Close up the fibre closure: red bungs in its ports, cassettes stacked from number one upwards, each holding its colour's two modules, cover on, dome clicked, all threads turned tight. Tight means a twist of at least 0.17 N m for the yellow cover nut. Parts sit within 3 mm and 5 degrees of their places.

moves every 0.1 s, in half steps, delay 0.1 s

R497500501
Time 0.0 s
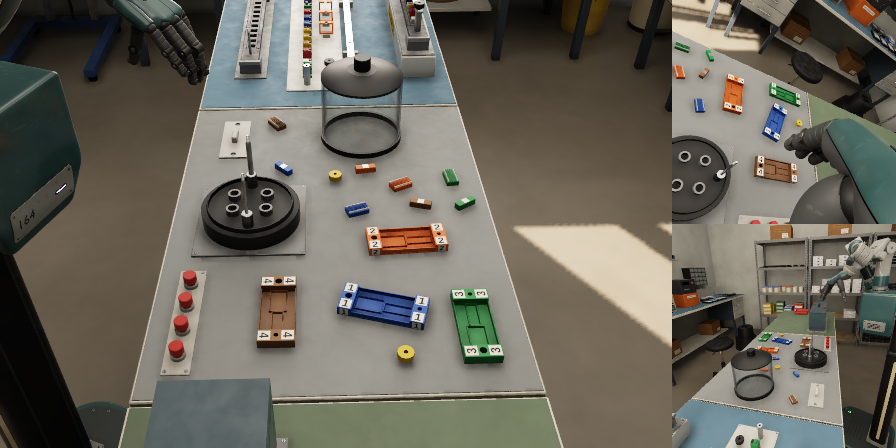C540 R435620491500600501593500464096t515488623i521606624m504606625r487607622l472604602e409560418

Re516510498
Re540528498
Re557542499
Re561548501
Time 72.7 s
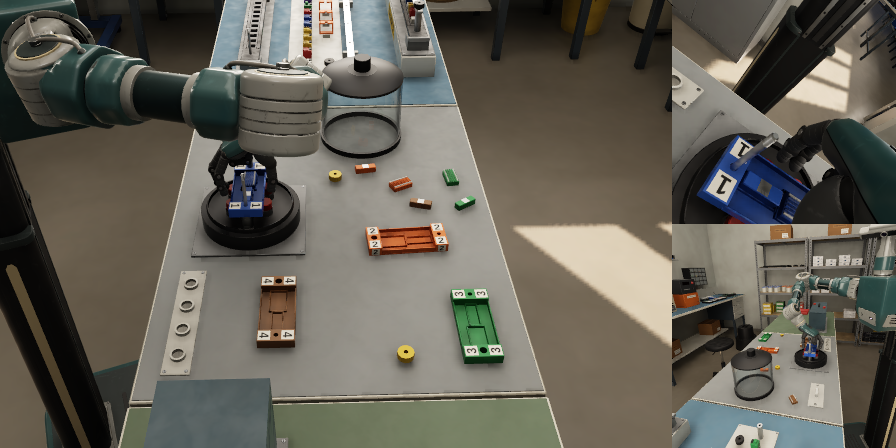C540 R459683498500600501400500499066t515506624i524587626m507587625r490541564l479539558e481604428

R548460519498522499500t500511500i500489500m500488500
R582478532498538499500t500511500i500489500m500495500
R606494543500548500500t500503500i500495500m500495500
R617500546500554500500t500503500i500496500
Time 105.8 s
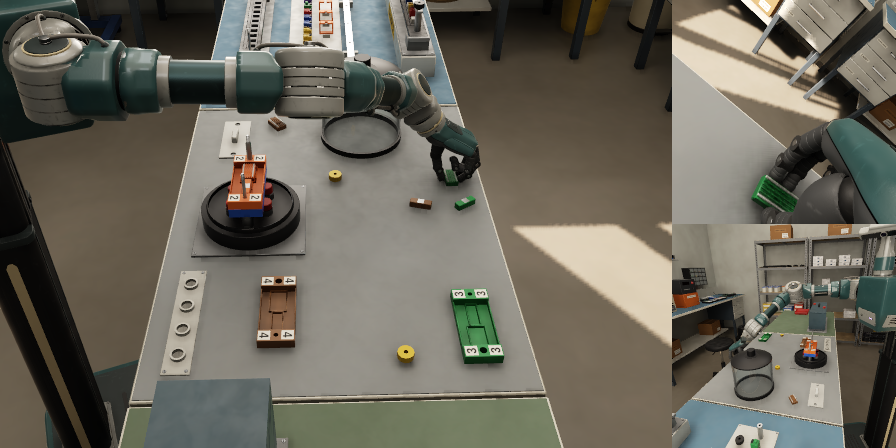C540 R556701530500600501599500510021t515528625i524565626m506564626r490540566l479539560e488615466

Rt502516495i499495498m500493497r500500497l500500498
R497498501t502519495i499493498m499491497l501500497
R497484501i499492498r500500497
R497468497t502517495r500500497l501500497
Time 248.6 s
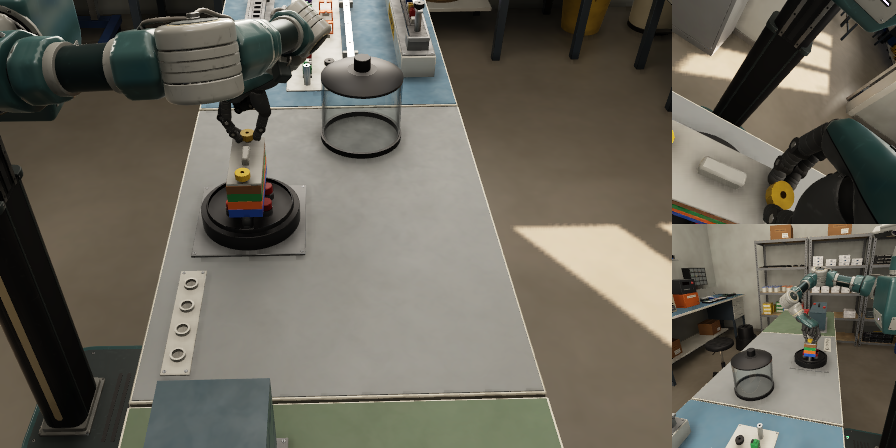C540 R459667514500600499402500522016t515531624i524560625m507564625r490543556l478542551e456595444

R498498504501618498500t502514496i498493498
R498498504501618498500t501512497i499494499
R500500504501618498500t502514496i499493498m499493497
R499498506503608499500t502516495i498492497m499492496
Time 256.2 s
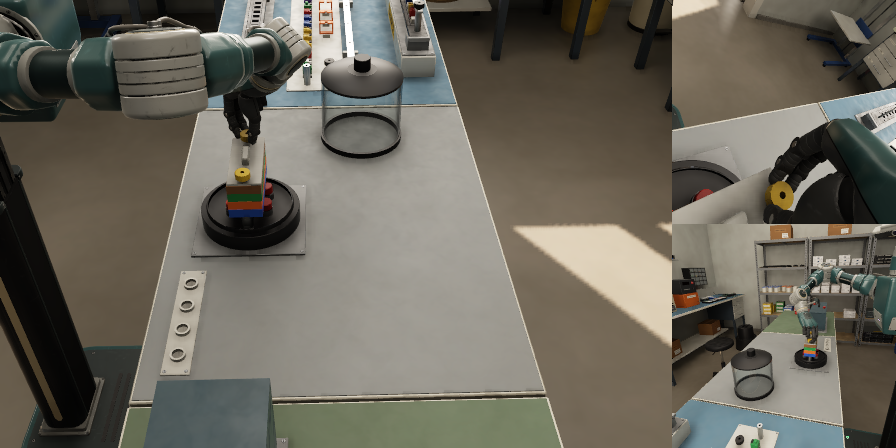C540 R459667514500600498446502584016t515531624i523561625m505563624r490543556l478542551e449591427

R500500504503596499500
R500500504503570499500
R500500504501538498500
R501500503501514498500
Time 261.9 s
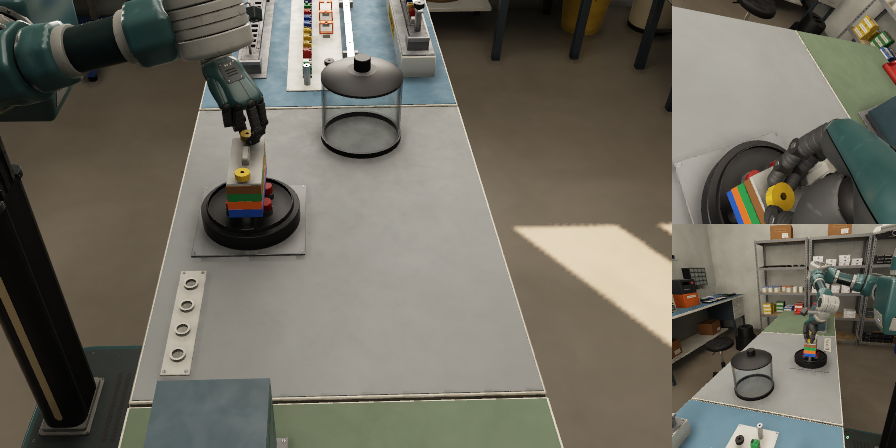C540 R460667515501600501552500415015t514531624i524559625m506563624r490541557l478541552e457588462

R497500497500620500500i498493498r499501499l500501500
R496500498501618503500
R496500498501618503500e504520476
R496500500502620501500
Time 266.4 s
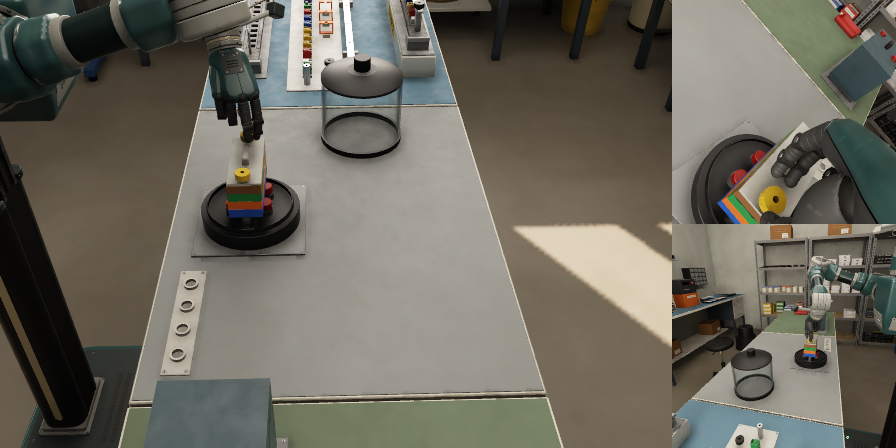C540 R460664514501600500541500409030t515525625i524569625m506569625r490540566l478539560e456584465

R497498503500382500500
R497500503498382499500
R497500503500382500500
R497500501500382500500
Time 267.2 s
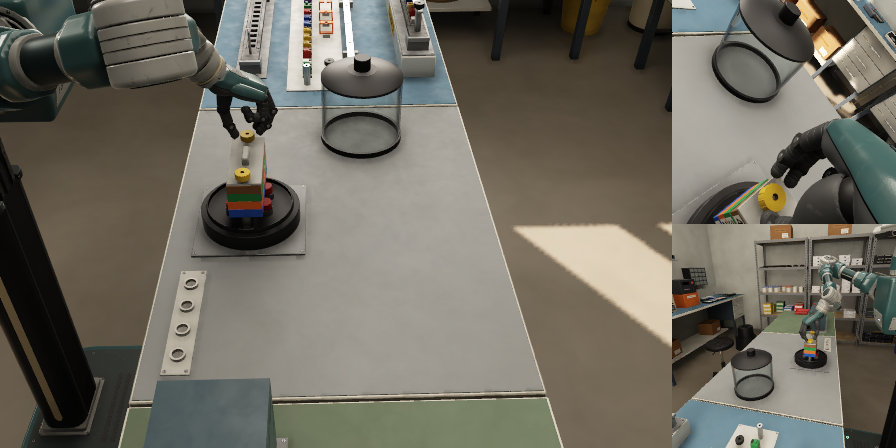C540 R459664514500600499585500553027t515526625i524568625m506567626r490540566l478539560e446581429

R499508502502414501500t500505500i500495500m500494500
R501508503502428501500t500504500i500495500m500499500e482484486
R501506503503446499500t500499500i500495500
R501506503t500504499i500499500m500497499
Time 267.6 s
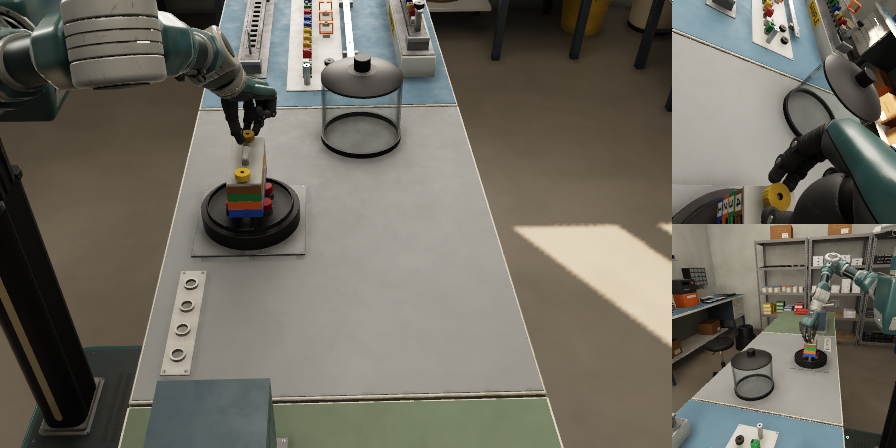C540 R459666515500600500541500591019t515529625i524562626m506564626r490540566l478539560e440578421

R499504502500502500500t501515495i499495498m500491497r500500498l501501498
R497504501498530499500t502523493i498492497m499489496r500500497
R497504503498554499500t502521493r500500497l501500497e513554480
R498502504500578500500t502522493i498491497m499489496r500500497l501500497e525572489
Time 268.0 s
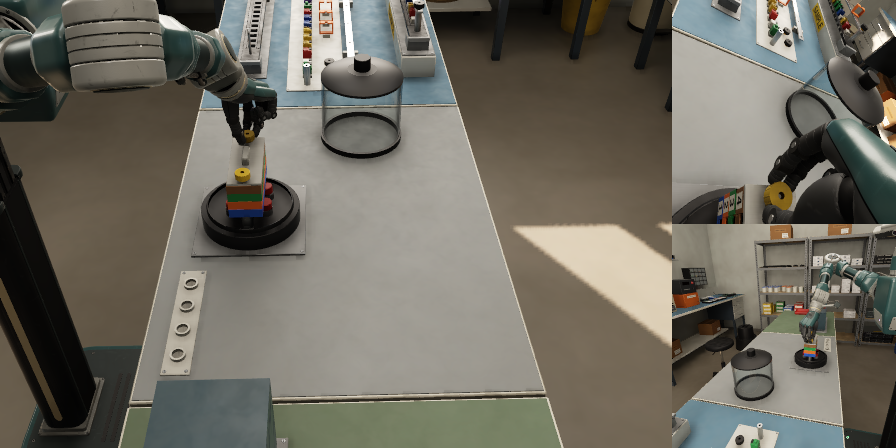C540 R459667514500600500547500588016t515531624i524561625m506563625r490540564l479540558e440579421

R501502503500594500500t503525490i498489496m500487494r500500497
R501502503500604500500t503528489i498488495m500486494r500500497l500500498
R503502503501612498500t503529488i498487495m500486493r500500497l500500498
R503500503499618497500l500500498e555504612
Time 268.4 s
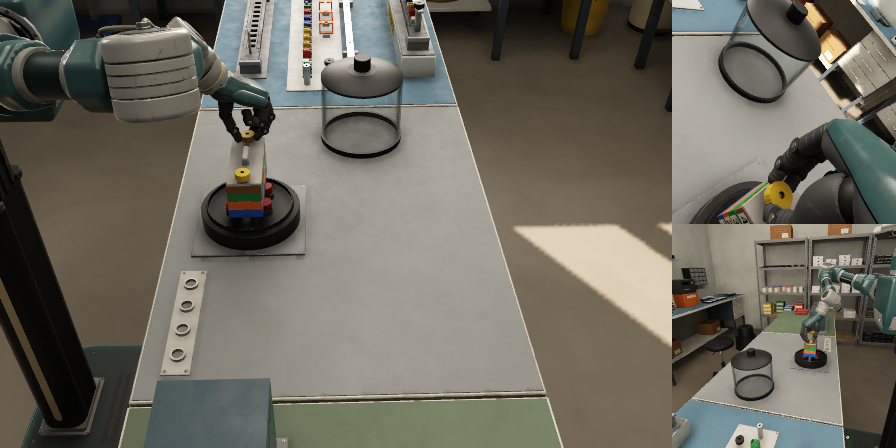C540 R459667514499600501592500539015t515531624i524560625m506562625r490540561l479540555e447590425

R501500503498620499500r500501497l500501498e545490625
R501500503498620499500
R502500501498620499500e525516601
R502500501498618499500m499486494r500501499l500501498e512494591
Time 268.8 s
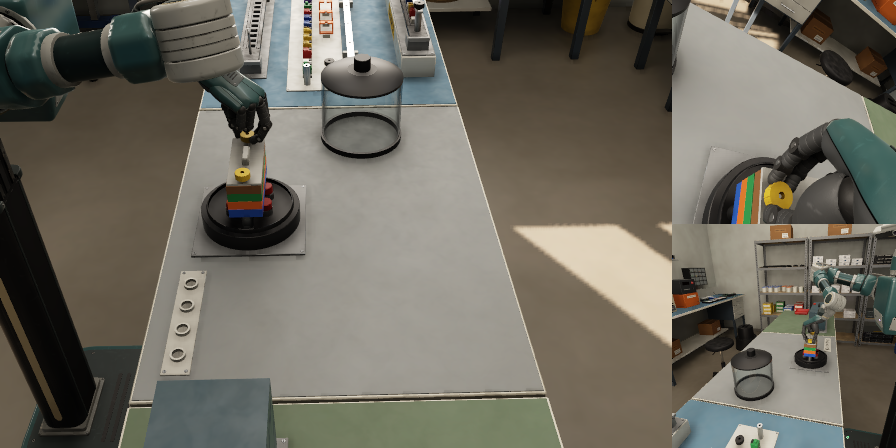C540 R459667515500600501590500456015t515531624i524560625m506562625r490541558l478540553e456590449

R500500500498618499500e501472581
R501500498498620499500e496472564
R501500498498620499500t504529488r500501499
R499500497498618499500
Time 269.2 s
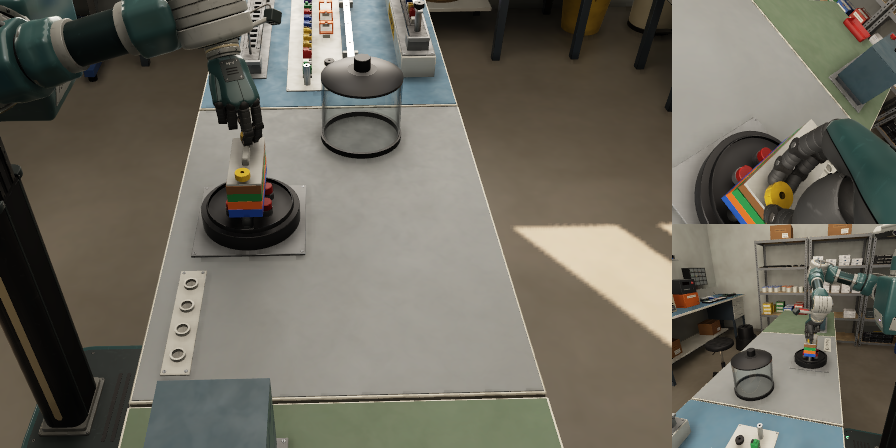C540 R460667514501600501525500403015t514531624i524560625m505562625r490541557l478541551e457587464

R499500497500618500500e507526499
R496500498500618500500
R496500498500618500500
R496500498500618500500
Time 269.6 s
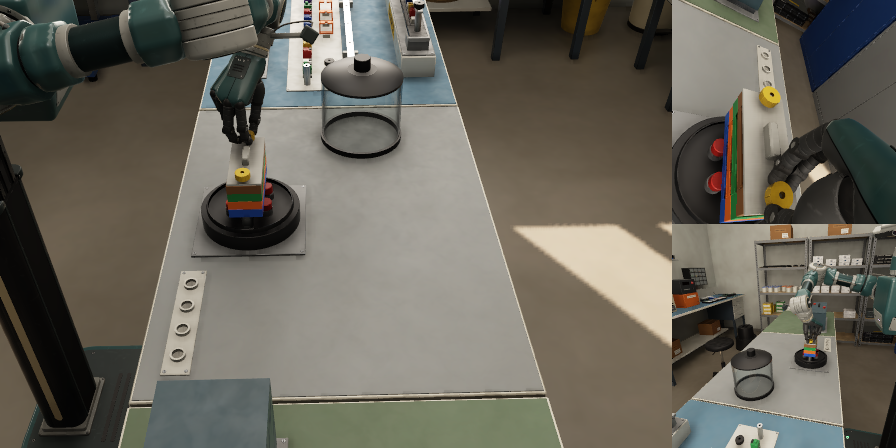C540 R460667514502600500444501417015t514532624i524560625m505562625r490542556l478541551e458591464

R496500500502620501500
R496500500502620501500
R496500500502618501500
R495500502500618500500t507529488r499501500
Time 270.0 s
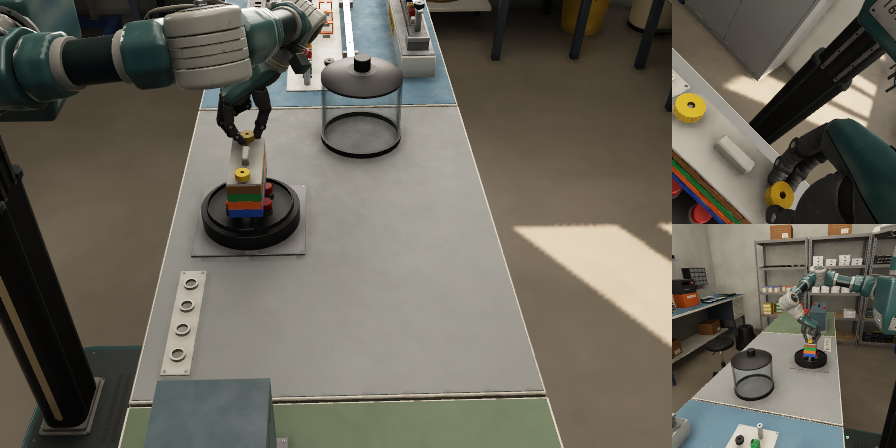C540 R459667514501600499401501488014t512532624i524560625m505563625r490542556l478541551e458595451

R496500505500618500500
R496500505500618500500t511528488m500484493
R498500505501616498500
R499500508503598499500
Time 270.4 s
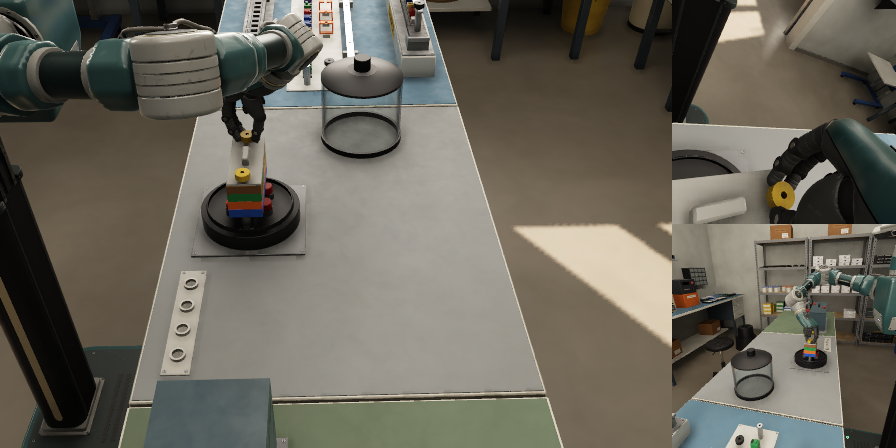C540 R459667513500600499426501567014t509532623i525559624m506564626r490543556l478541551e452593432

R501500507503576499500t515529488
R503500508501544498500
R506500507501518498500t510529488i498493497m498481492
hold
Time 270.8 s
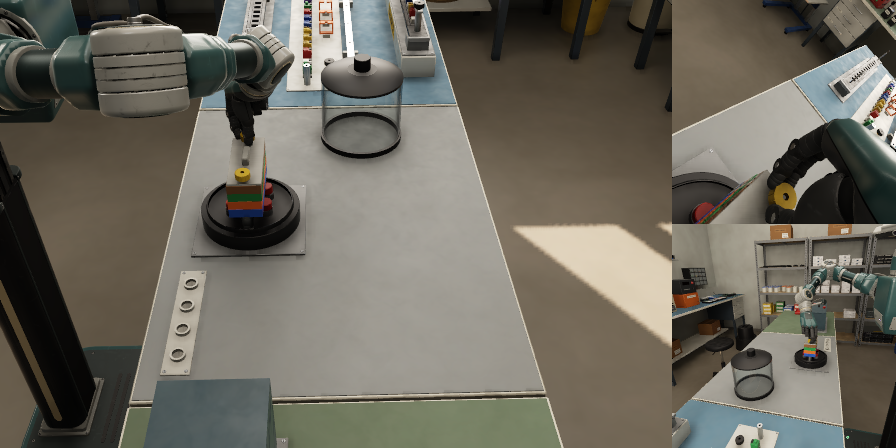C540 R458667513500600499462501593014t513532624i524556624m507564626r490543556l478541551e445587423

hold
R506498507501526498500
R505498509501550498500
R505498509499560497500
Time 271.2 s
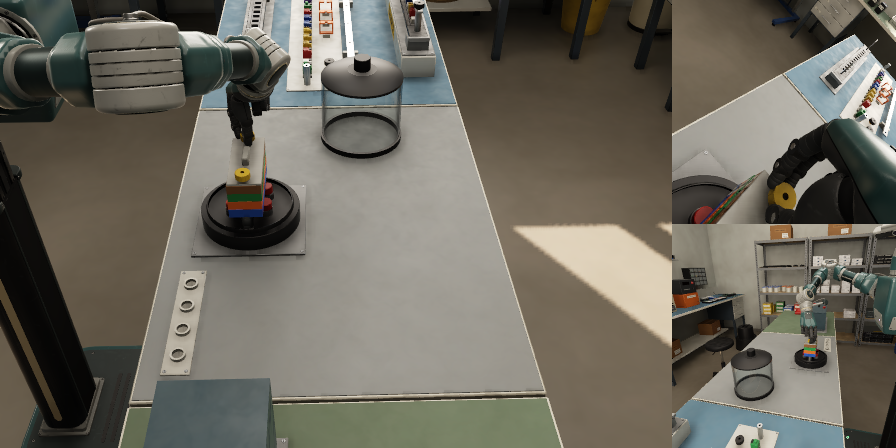C540 R458667514499600500474500596014t513532624i524557624m507565626r490543556l478541551e444586423

R506498507499558497500
R511498505499538497500t501524490i499495498m498479490
Rt494512495i499492497m499485493
hold
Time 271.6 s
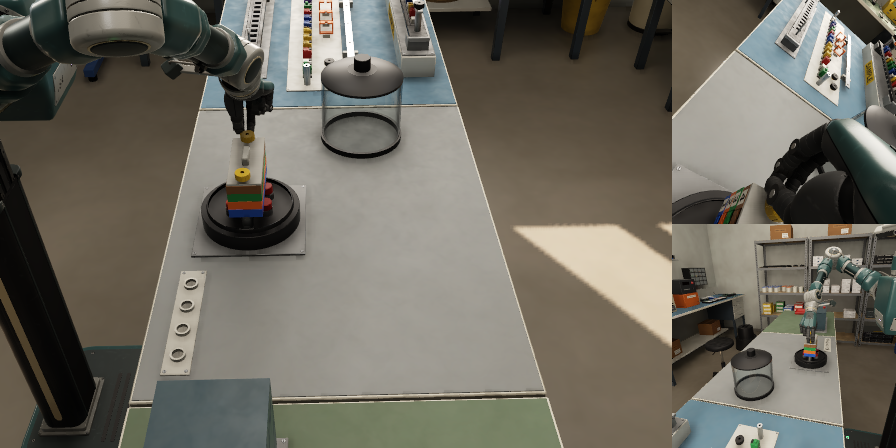C540 R458667516499600500505500600000t526551618i523557624m505556623r490543556l478541551e440572428

Ri498488496m500489495
Rt494509496
R505500494t493501500i498492497m499494497r500499502l500499501
R506498492t490485505i499502500m500504500r501497504l501499503
R506496492t489474506i500509500m500512501r500498508l501498507
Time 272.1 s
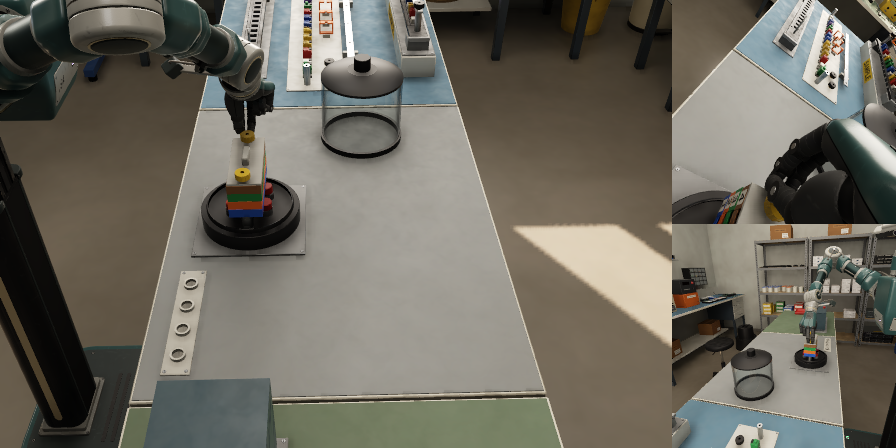C540 R458667516499600501506500600000t526552618i523559625m506557624r490542557l478541551e440571428

R506496492499496497500t488470506i501509500m501512501r500499507l501499505
R507490494499476497500t485467506m500509501
R510490493498450499500t484468505m500503501r500500502l500500502
R505492498497420501500t491484501r500500502
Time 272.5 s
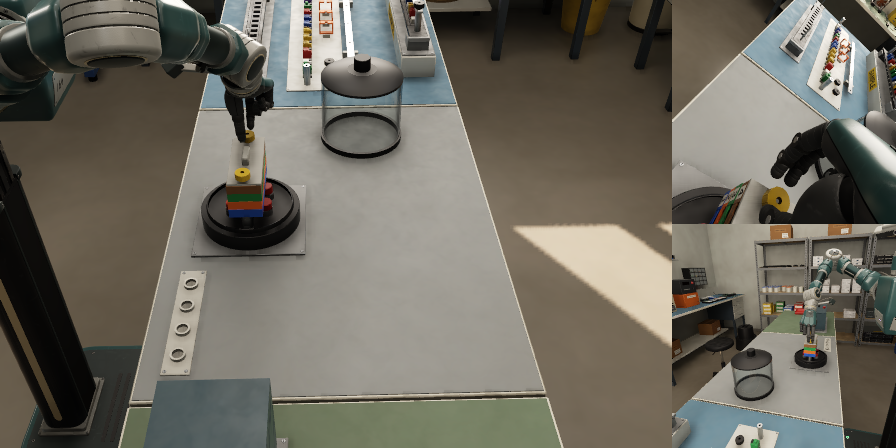C540 R458665514500600500495500600031t515523624i524569625m506570625r490540565l479539557e440574425

R499494502498396499500t501502500m500499500r500500501l500500502e545582518
R496500505500384500500t504507500
R496504505500382500500t504508500i500498500m500496499
R497508503500382500500t502507500i500496501m500494500
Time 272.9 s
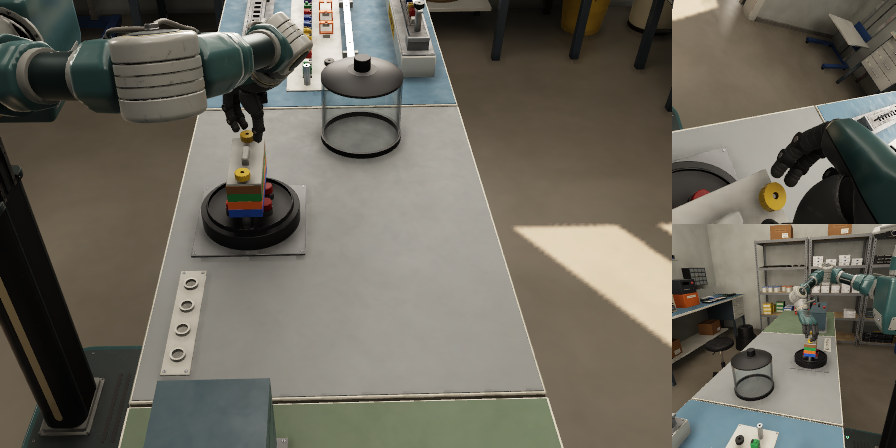C540 R459664514500600500429500570034t514520625i524569625m506569626r490540566l478539559e448591427

R497510501498386499500t501506500
R499510502497406501500t501505500i500495500m500495500
R499508502497432501500t500505500i500493500m500494500
R499506502498466499500t500505500i500493500m500497500
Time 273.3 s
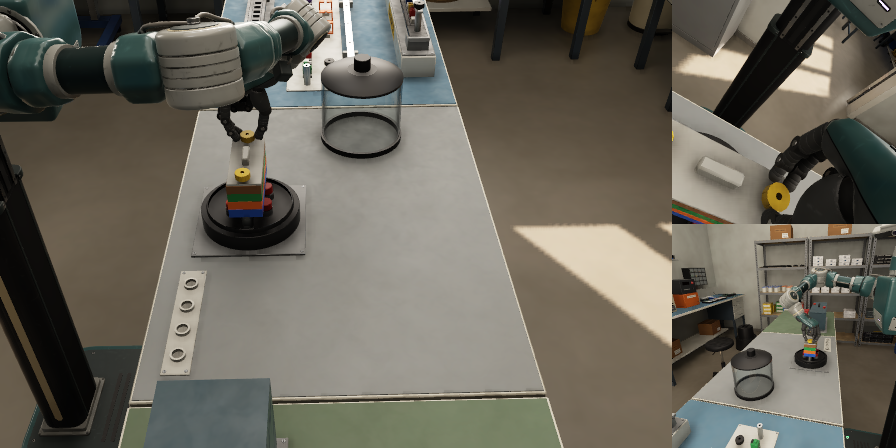C540 R459666514500600500400500504021t515527625i524564626m506563626r490540566l478539559e456597443

R497504501499496497500t500501500i499498500
R498504499498522499500t501512496i498495497m500495497r500500499l501500499e496492489
R500504500500542500500t502523492i498490496m500489495r500500497l501500497
R499502502500566500500t504530488i498486494m499486493
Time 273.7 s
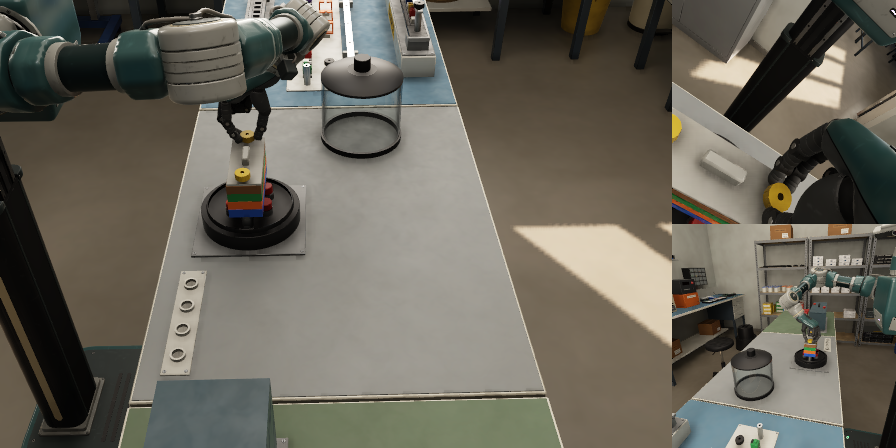C540 R459667514500600499400500505017t514529624i523561625m506562625r490540566l479539559e457596446

R497502503501588498500m499485493r500500497l500500497
R498500504501598498500r500500497l500500498
R499500506500594500500t508527490i498490497m499483492l501501498
R499500506500578500500t511526490m499482492r500500497l501501498
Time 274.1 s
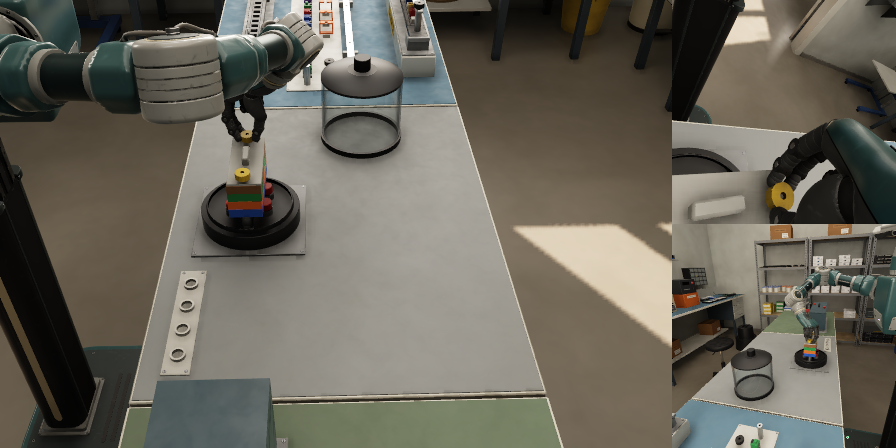C540 R459667513500600499421501562013t508532623i525557624m506563626r490540561l479539555e452595433

R499498506501558498500t515525491i497492497l500501498
R501498507501532498500t517525490m500482491r500501497l500500498
Rt519526490m500481491l500500498
hold
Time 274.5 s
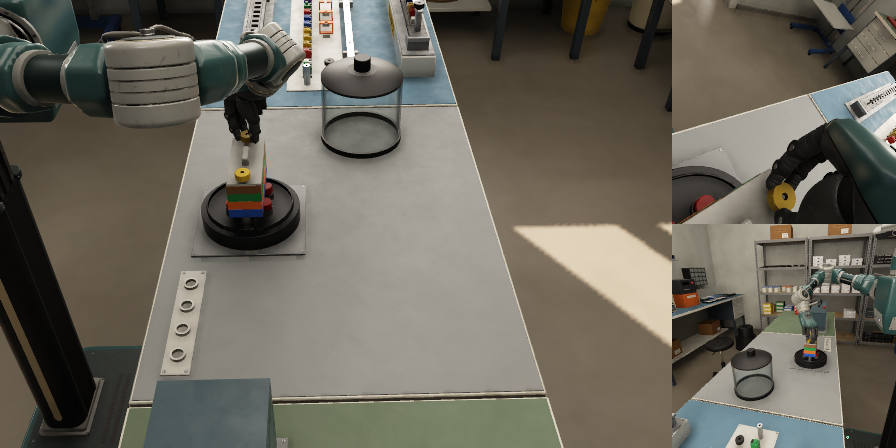C540 R458667513499600499447500585012t505533622i524555624m506563626r490540558l479540553e447591425

Rt521526490r500501498l500501499
Rt517520494i498495498m499485494r500501499
Rt506507499i499498499m500495498
Rt499500500i499500500m500501500r500499501l500499501
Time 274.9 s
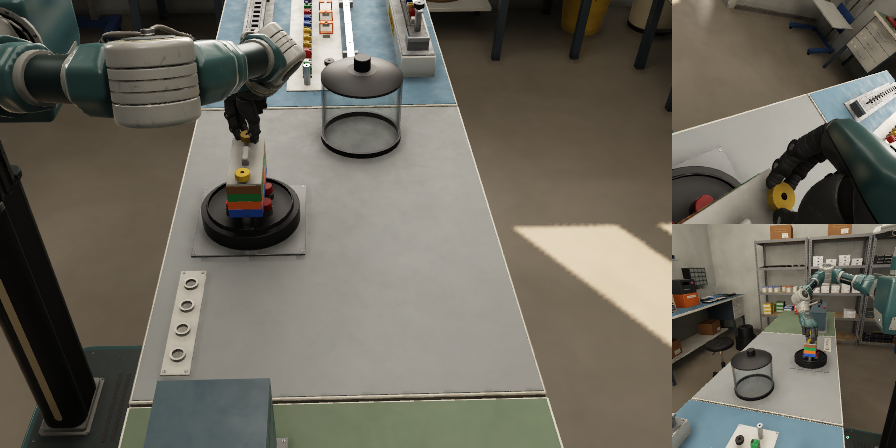C540 R458667514499600499447500585013t506532623i525556624m506563626r490542557l478541551e447591425

Rt499499500i500501500m500501500
Rt500499500i500502500m500502500
Rt501498500i500503500m500502500
Rt503495500i500508500m500505500r500500501l501500501
Rt506493500i499511500r500500503l501499502
